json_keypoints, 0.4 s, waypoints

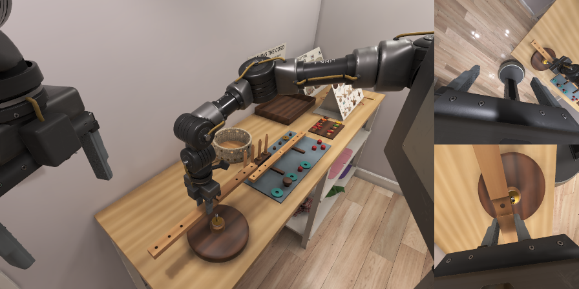R 575 -108 953, 0 0 -100, -89 45 0, 32. L 588 236 1351, 0 0 -100, 0 -100 0, 110. Camera 367 357 1552, 25 -78 -58, -96 -28 -5
{"right": {"points": [575.2, -107.6, 1073.2, 598.0, -119.4, 953.2, 552.0, -96.1, 953.2]}, "left": {"points": [587.9, 236.4, 1471.5, 587.9, 171.4, 1351.5, 587.8, 301.4, 1351.5]}}

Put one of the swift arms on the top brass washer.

{"right": {"points": [557.6, -92.8, 1056.7, 566.9, -97.9, 936.7, 547.9, -88.3, 936.7]}, "left": {"points": [587.6, 236.1, 1471.6, 587.5, 171.1, 1351.6, 587.5, 301.1, 1351.6]}}
